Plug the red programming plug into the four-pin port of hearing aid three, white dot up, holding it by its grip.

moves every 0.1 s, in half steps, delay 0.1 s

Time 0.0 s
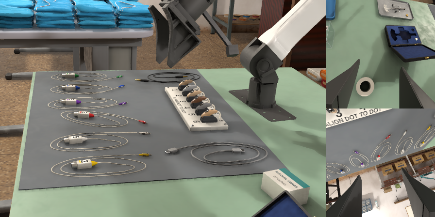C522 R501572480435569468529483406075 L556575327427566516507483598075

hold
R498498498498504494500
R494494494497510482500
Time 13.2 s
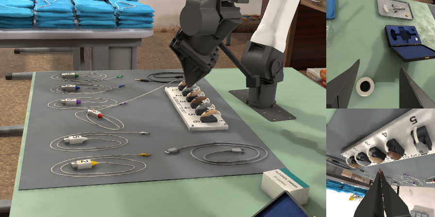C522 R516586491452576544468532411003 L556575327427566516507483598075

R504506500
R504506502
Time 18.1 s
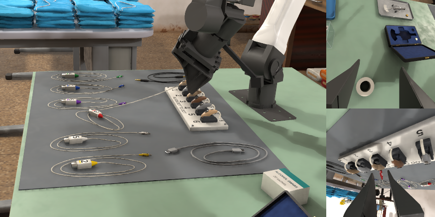C522 R519587492450579535477527407026 L556575327427566516507483598075

R527452483498500498500
R530436485496500496500
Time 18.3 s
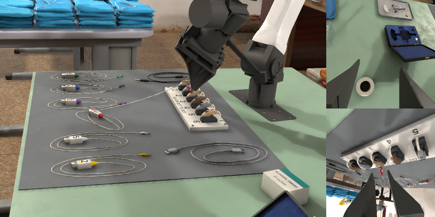C522 R521584490450580535478527406026 L556575327427566516507483598075

R532424487496500496500
R528424493496500496500
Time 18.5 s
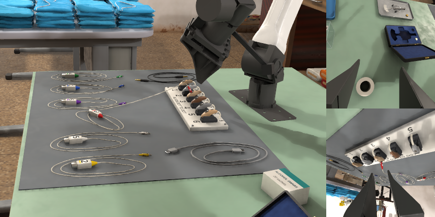C522 R524577489452581534478526406026 L556575327427566516507483598075

R520438497
R512462500
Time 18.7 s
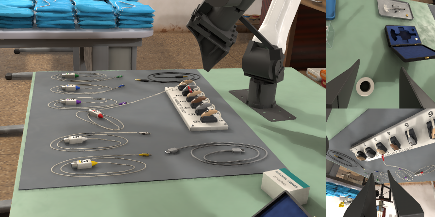C522 R526571488452581533479526406026 L556575327427566516507483598075

hold
hold
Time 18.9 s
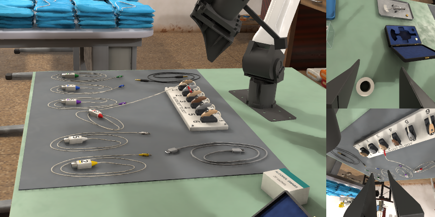C522 R527568488453582533479526406026 L556575327427566516507483598075

R500498498498500500500
hold
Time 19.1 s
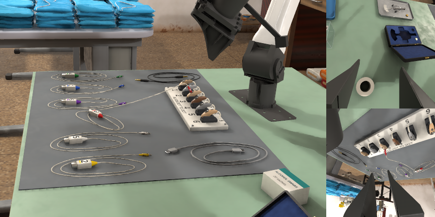C522 R527568488453582533478526406026 L556575327427566516507483598075

hold
hold
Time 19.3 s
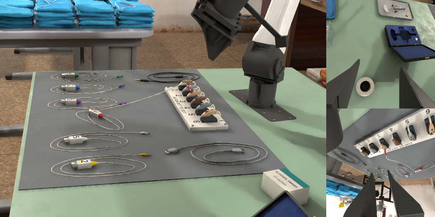C522 R527568488453582533478526406026 L556575327427566516507483598075

hold
hold
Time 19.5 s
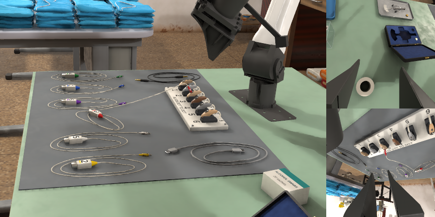C522 R527568488453582533479526406026 L556575327427566516507483598075

hold
hold
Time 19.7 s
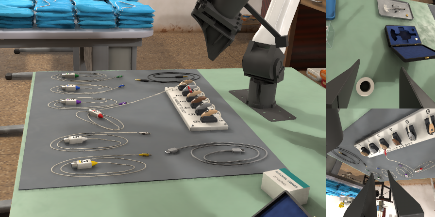C522 R527568488453582533479526406026 L556575327427566516507483598075

done
